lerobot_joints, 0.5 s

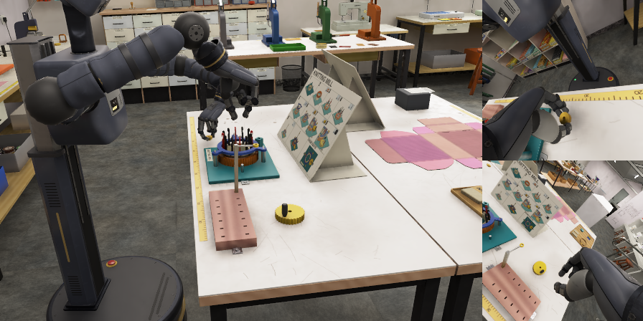R joints 129 68 -106 90 106 -74 -3, 546 -374 318, 0 0 -100, 91 42 0, 4, tips 15 33 125, 16 61 125, 6 43 74, -10 40 66, -21 39 59. L joints 70 59 -80 105 115 -87 -92, 390 225 32, 0 0 -100, 72 69 0, 18, tips 15 -30 124, 23 -63 125, 6 -64 125, -10 -41 58, -21 -40 52. Torso joints 634. Base. Camera 597 -1322 629, -5 91 -41, 100 4 -3
{"right_j1.pos": 129.2, "right_j2.pos": 67.9, "right_j3.pos": -105.9, "right_j4.pos": 89.8, "right_j5.pos": 106.0, "right_j6.pos": -73.7, "right_j7.pos": -2.5, "right_grip.pos": 4, "right_thumb_x.pos": 15.0, "right_thumb_y.pos": 32.9, "right_thumb_z.pos": 124.7, "right_index_x.pos": 15.7, "right_index_y.pos": 60.8, "right_index_z.pos": 125.5, "right_middle_x.pos": 6.4, "right_middle_y.pos": 43.3, "right_middle_z.pos": 74.0, "right_ring_x.pos": -10.1, "right_ring_y.pos": 40.2, "right_ring_z.pos": 65.8, "right_little_x.pos": -21.2, "right_little_y.pos": 39.5, "right_little_z.pos": 59.3, "left_j1.pos": 70.1, "left_j2.pos": 58.6, "left_j3.pos": -79.9, "left_j4.pos": 105.5, "left_j5.pos": 115.3, "left_j6.pos": -86.9, "left_j7.pos": -92.4, "left_grip.pos": 19, "left_thumb_x.pos": 15.2, "left_thumb_y.pos": -30.4, "left_thumb_z.pos": 124.0, "left_index_x.pos": 23.4, "left_index_y.pos": -63.4, "left_index_z.pos": 125.3, "left_middle_x.pos": 5.7, "left_middle_y.pos": -64.0, "left_middle_z.pos": 124.7, "left_ring_x.pos": -9.5, "left_ring_y.pos": -40.6, "left_ring_z.pos": 57.5, "left_little_x.pos": -21.4, "left_little_y.pos": -40.3, "left_little_z.pos": 52.4, "t1.pos": 633.7, "forward.pos": 0.0, "left.pos": 0.0, "turn_left.pos": 0.0}

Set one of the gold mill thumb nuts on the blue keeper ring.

{"right_j1.pos": 129.2, "right_j2.pos": 67.9, "right_j3.pos": -105.9, "right_j4.pos": 89.8, "right_j5.pos": 106.0, "right_j6.pos": -73.7, "right_j7.pos": -2.6, "right_grip.pos": 5, "right_thumb_x.pos": 15.0, "right_thumb_y.pos": 32.3, "right_thumb_z.pos": 124.8, "right_index_x.pos": 15.0, "right_index_y.pos": 61.2, "right_index_z.pos": 125.5, "right_middle_x.pos": 6.4, "right_middle_y.pos": 43.2, "right_middle_z.pos": 74.0, "right_ring_x.pos": -10.2, "right_ring_y.pos": 40.8, "right_ring_z.pos": 65.0, "right_little_x.pos": -21.5, "right_little_y.pos": 39.6, "right_little_z.pos": 58.7, "left_j1.pos": 71.6, "left_j2.pos": 66.3, "left_j3.pos": -78.6, "left_j4.pos": 113.0, "left_j5.pos": 112.4, "left_j6.pos": -66.8, "left_j7.pos": -59.9, "left_grip.pos": 3, "left_thumb_x.pos": 15.2, "left_thumb_y.pos": -40.4, "left_thumb_z.pos": 121.0, "left_index_x.pos": 22.6, "left_index_y.pos": -58.2, "left_index_z.pos": 123.9, "left_middle_x.pos": 6.0, "left_middle_y.pos": -59.7, "left_middle_z.pos": 123.1, "left_ring_x.pos": -10.5, "left_ring_y.pos": -41.8, "left_ring_z.pos": 56.3, "left_little_x.pos": -21.3, "left_little_y.pos": -41.1, "left_little_z.pos": 51.5, "t1.pos": 634.0, "forward.pos": 0.0, "left.pos": 0.0, "turn_left.pos": 0.0}
